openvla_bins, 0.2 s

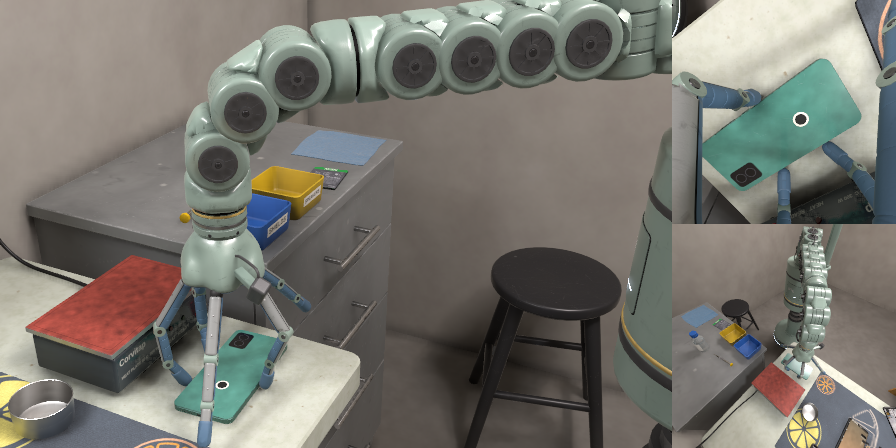R -132 180 915, -2 89 45, -94 -18 31, 86, tips 0 -48 191, 133 -43 171, 29 40 191, -29 40 191, -137 -44 167. Camera 580, 1 -90 -45

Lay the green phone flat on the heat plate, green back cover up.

128 128 128 128 128 128 91 128 138 126 122 130 134 122 120 126 134 120 126 132 129 131
